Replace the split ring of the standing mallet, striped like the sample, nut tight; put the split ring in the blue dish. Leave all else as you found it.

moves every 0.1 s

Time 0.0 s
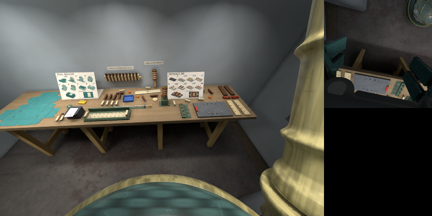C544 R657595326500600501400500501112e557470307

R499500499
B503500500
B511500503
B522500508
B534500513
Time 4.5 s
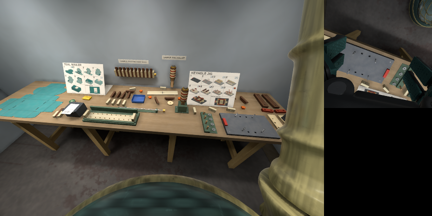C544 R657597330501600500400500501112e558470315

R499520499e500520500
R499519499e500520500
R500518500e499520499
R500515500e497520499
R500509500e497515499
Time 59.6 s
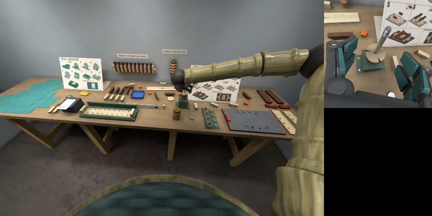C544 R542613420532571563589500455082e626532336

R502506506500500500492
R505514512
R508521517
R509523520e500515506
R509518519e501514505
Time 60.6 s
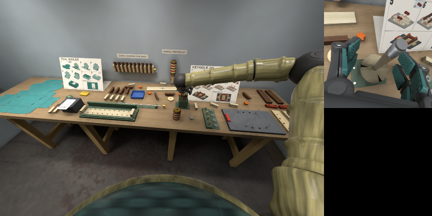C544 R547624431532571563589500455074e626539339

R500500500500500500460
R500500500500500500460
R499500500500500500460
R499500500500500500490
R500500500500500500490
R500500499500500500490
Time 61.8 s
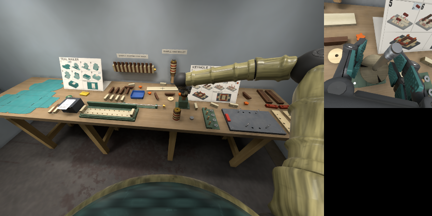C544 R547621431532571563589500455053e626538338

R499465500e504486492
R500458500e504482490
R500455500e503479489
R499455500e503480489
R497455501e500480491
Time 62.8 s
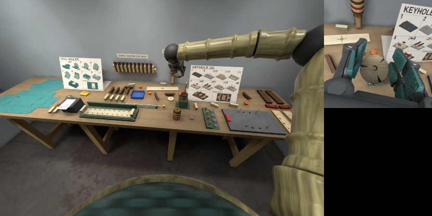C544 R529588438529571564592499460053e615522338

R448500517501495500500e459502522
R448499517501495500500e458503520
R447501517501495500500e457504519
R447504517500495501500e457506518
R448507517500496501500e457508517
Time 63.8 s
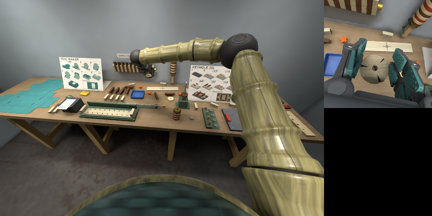C544 R477599456518571568597500474053e568533358

R463539512501496500500e465527511
R465541512500497500500e466529509
R465541511500497500500e466531508
R465541511501497501500e466531506
R466541512501497501500e466532504
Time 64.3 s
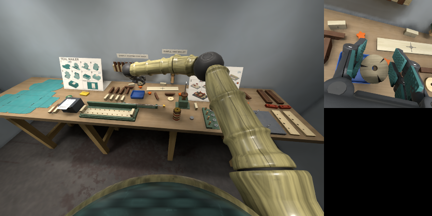C544 R456623463514571569598500480053e548548363

R468541511501497500500e465532502
R473534509501497500500e470528501
R479526507e478522499
R490513504e490512499
R498504501
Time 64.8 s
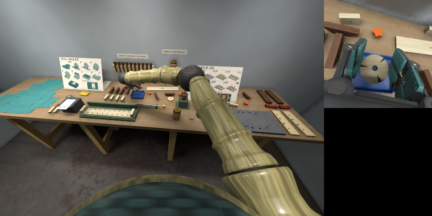C544 R444637467512571570599500483053e534562363

R502500500
hold
R500500500
hold
R500507500
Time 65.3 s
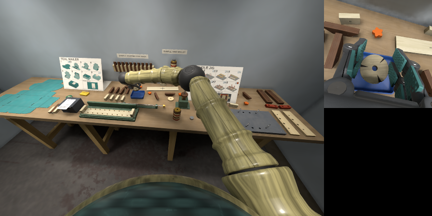C544 R444637467512571570599500483053e534562363

R500520500
R500531500e496519501
R499534500500499500500e497522501
R499530499e496517500
R500521499e497512500
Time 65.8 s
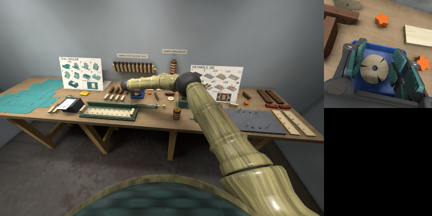C544 R444651467512571570599500484053e531570364

R500512499e499508500
hold
R500502499500500500512
hold
hold
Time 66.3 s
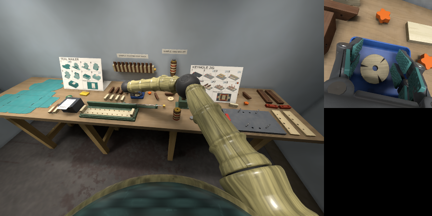C544 R444654467511571570599500484065e531572364

hold
hold
hold
R500485500
R501471500500500500515e506481500
R508460499e515475501
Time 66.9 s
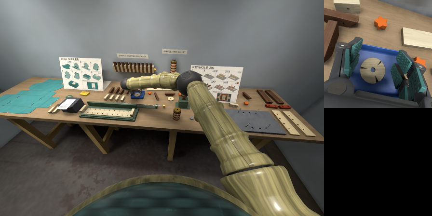C544 R445647467511571570599500484075e532568364

R517460497500501500500e524473501
R533473494500502500500e536475502
R546491491499502500500e544482503
R553500491499503500500e549486501
R553502491500503500500e549489499
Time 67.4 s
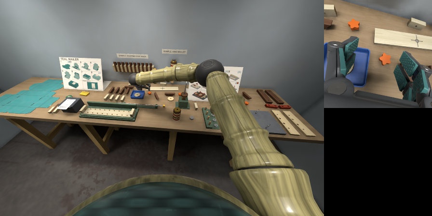C544 R466637463514571569598500480080e552556365

R552501490500502500500e547489498
R552501490499503500500e545489496
R553502490499503500500e545491494
R552502490499503499500e545493492
R552501490500503499500e544493491
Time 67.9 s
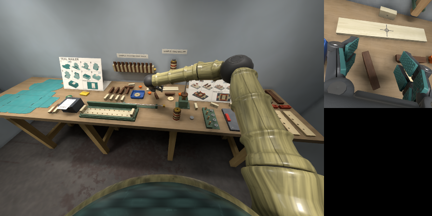C544 R494638457517571569597500476080e577551362

R552502490500502500500e542493490
R552502491499502500500e542494488
R549501491499503500500e540495487
R541501492e532497489
R531501494500502500500e524498491
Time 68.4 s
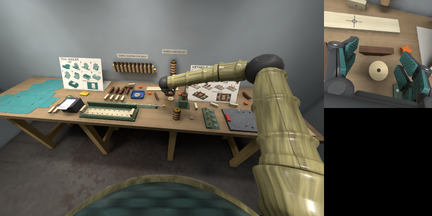C544 R517639452519571568596500473080e599548355

R517501497e512498495
Re503500499
hold
R499499500
hold
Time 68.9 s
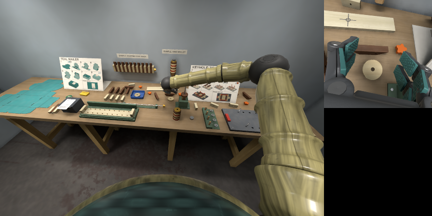C544 R522639452520571568596500472080e602548354

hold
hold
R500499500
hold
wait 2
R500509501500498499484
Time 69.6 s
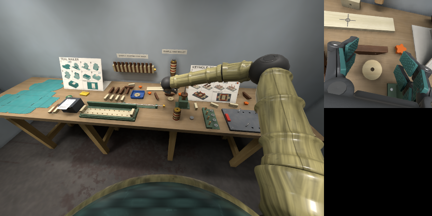C544 R522639452520571568596500472080e603548354

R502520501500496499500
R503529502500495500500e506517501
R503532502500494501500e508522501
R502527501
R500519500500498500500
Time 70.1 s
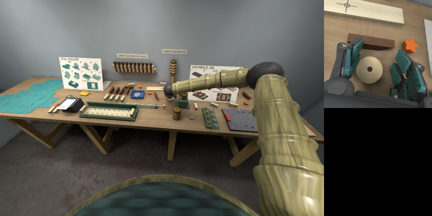C544 R523651453515571569598500479064e604556355

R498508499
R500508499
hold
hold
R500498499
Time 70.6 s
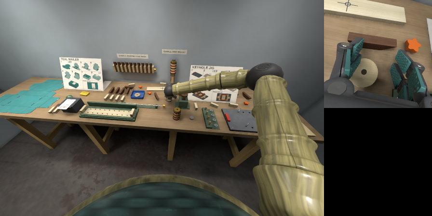C544 R523653453513570570598502480064e604556355

R500487499499500498525e499491499
R497474499e499486498
R493468497e499482497
R488476495e495485499
R485488495e492493502
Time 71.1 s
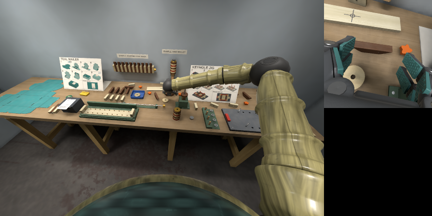C544 R521643452514571569598501480090e604549354

R490497497
hold
hold
R499500499500504500474
R498501499500509500500
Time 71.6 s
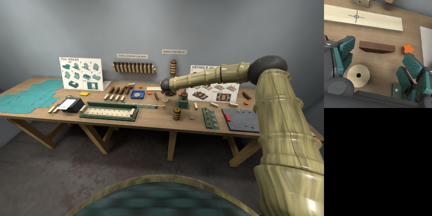C544 R518641451516571569597500478086e601549355

R496502498500514500500
R496501497500516500500e477505509
R496501497500517499500e476507509
R496502497500518499500e474507509
R496501497500518500500e475505508
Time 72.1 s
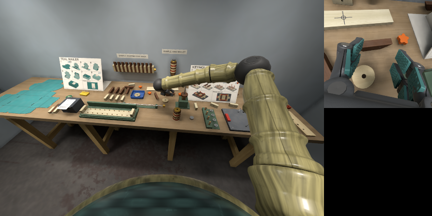C544 R516642450533571562588500453064e590551359

R496501497500517500500e476505507
R496501497500517499500e475507507
R496502497500517499500e477509506
R496501497500518500500e476509506
R496502497500518500500e476508505
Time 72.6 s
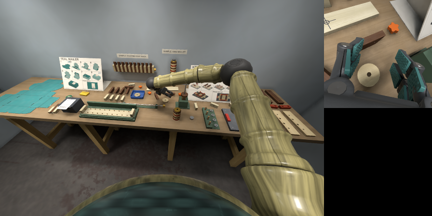C544 R515643448552571548568500427064e577555362

R496503497500517500500e477510505
R495506497500516500500e478514505
R496513498500515499500e478516504
R497521498500512499500e481521504
R498524499500506500500
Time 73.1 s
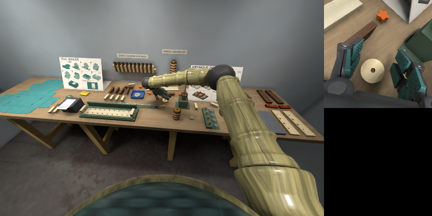C544 R512649447565571529541500409064e566563365

R500522499
R500513499500500500500
hold
hold
hold
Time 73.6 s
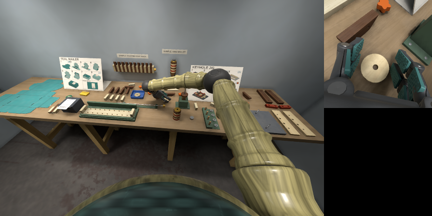C544 R512655446565571528540500408064e564567365

R501500500500500500460
R500500500500500500460
R500500500500500500460
R500499500500500500460
R500497500500500500490
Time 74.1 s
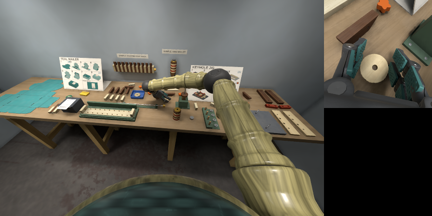C544 R512655446565571528540500408054e564567365

R500485500500500500490e504493499
R500470500500499500490e507483498
R502456499501495500500e514471496
R504449498501491500500e521466494
R506446498500488499500e525463491
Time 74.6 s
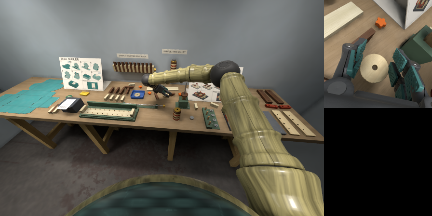C544 R513638446563570533547501412054e570556364

R507445498500485499500e526460489
R506446497501484499500e529461486
R506445497501484499500e531464484
R507446497500485499500e529466483
R508448497500485500500e530468482
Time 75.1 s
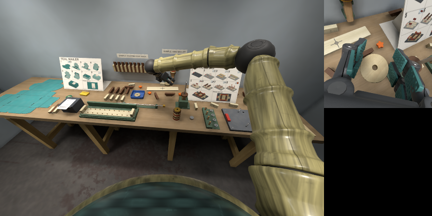C544 R517608445551569551570500429054e586535356

R515452494501484500500e538471478
R524457490501485499500e546477475
R537472484500488499500e552486473
R545488480500491500500e556493471
R548498479500492500500e556499470
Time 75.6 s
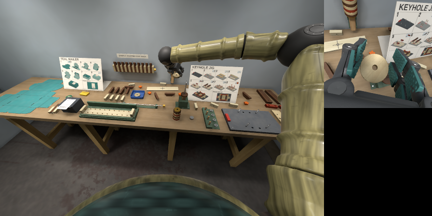C544 R530590439538568562585500447054e611524342

R546501480500494500500e551503471
R533507485500496500500e535506480
R517514492500498499500e519507490
R506511497
hold
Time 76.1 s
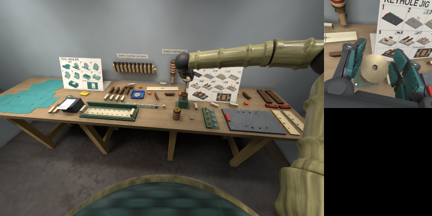C544 R547594431533567566589500455054e628527332

hold
hold
R500502501
R500504501
R500504500
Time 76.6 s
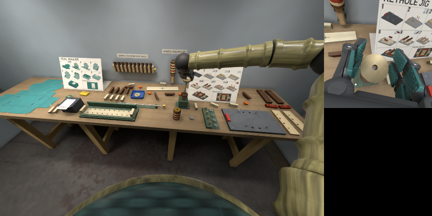C544 R547594431533568566589500455054e628527332

R500503500
R499504500
R499504500
hold
R500500500
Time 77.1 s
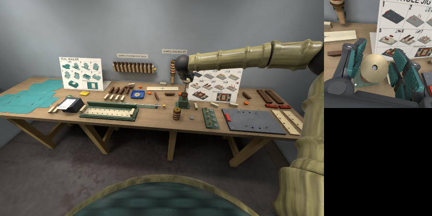C544 R547596431533567566589500455054e628528333

hold
hold
R499504499
R499508498
R499510498e502507502
R499509499
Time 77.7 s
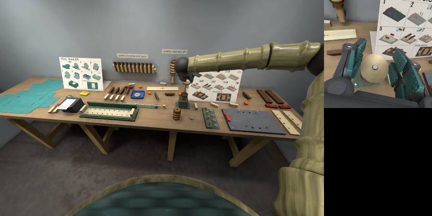C544 R547599431533567566589500455054e628529334

R500506500
hold
hold
hold
R500511501499500501500
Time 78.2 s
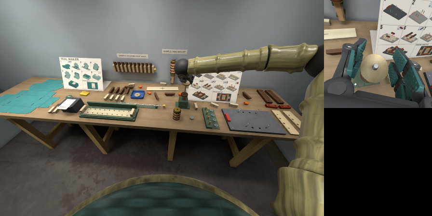C544 R547601431533568566589500455054e628530334

R500522501497500502500
R500529502e501515506
R500531501498499501500e500517507
R500533500e499516507
R500531500e498515507
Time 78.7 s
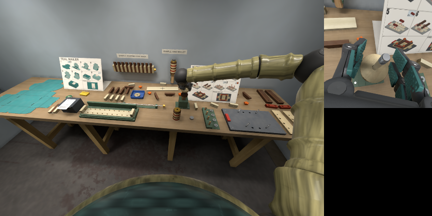C544 R547618431531571563590500456054e627537337

R500525500e498513506
R499516499e498508504
R499507499e499504502
R499501499500500500520
hold
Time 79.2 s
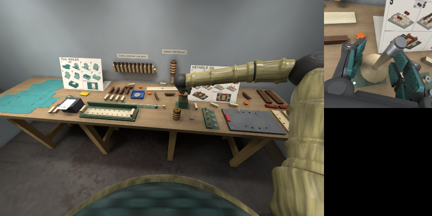C544 R548624431532571563590500456062e627541339

R500500500
hold
hold
hold
R495492492503500499510
R491484483507500497500
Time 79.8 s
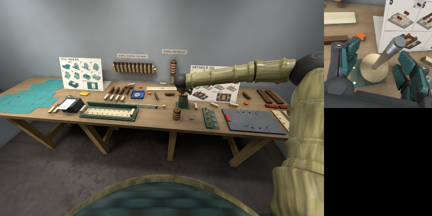C544 R547623430532570564590500456075e627540338

R487476474510500495500e494488499
R485474471511501494500e493486500
R487478475510501495500e491486501
R491484482507500496500e491489501
R495492490504500498500e496494500
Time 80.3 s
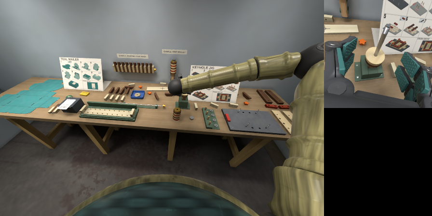C544 R541611417537554575590500456084e624533338

R498496497e498498500
Re498500501
R500500500
hold
hold
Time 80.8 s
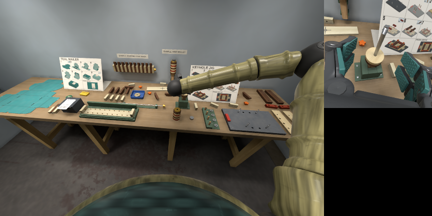C544 R540611416538553576590501455084e623533338

R495505491
R490512480e493504506
R485517470e490508509
R483520465e487509511
R482522463e483510513
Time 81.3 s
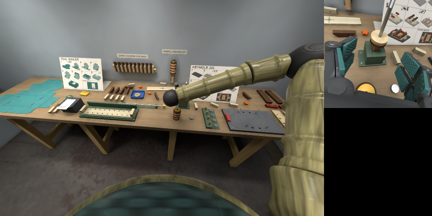C544 R533619403537553576590501456084e619535342

R482523463e481510514
R482525464e477511516
R484529467e468500516
R487534473e459491516
R489537478e459496515
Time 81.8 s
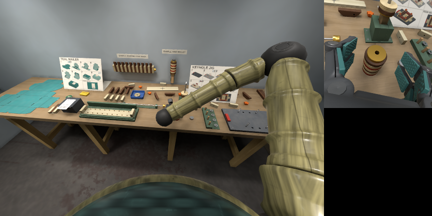C544 R525635385537552577590501456084e604537350

R492532486e471506513
R496526492e479506509
R499514496e487500505
hold
hold
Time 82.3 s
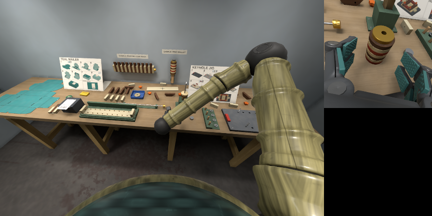C544 R523644382538553576590501456084e594538355

hold
hold
hold
R503506507500500499492
R507514515
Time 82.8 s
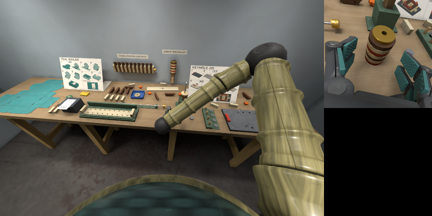C544 R525646385538553576589500455078e594539355

R510521522e508513501
R511523525e510515501
R511518522e507511501
R508511517e507505500
R504505509500500501500
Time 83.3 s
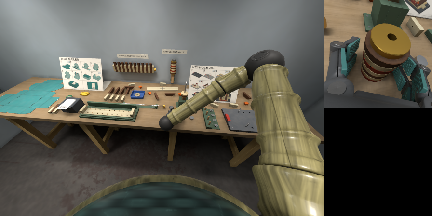C544 R530655395538553576589500455076e597544355

hold
R500499500
hold
R499500500500500500460
R500500500500500500460
R500500500500500500460
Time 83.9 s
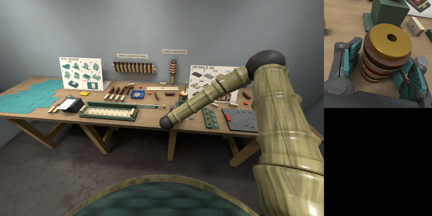C544 R530655396538553576589500455058e598545355

R500499500500500500460
R499497500500500500490
R500488500500500500490
R500475500500500500490e506482493
R501462502e512474488
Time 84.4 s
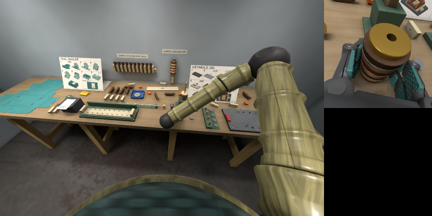C544 R530650396538553576589500455054e599540353

R502453505e514468484
R504449508e515467481
R504447509e516466479
R504446509e516467478
R504447509e515468477
